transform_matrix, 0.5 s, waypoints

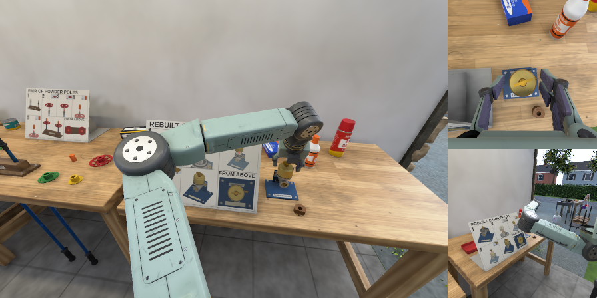R 768 -184 133, 47 -11 -87, -14 -99 5, 66. Base. Head 4 32. Camera 245 6 513, 85 6 -53, 7 -100 0
matrix: 0.869 -0.137 0.475 0.768 -0.094 -0.989 -0.113 -0.184 0.485 0.053 -0.873 0.133; gripper: 0.066
base: 0.000 0.000 0.000
head: 0.070 0.560

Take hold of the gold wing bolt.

matrix: 0.993 0.117 0.022 0.770 0.117 -0.993 0.000 -0.186 0.022 0.002 -1.000 0.151
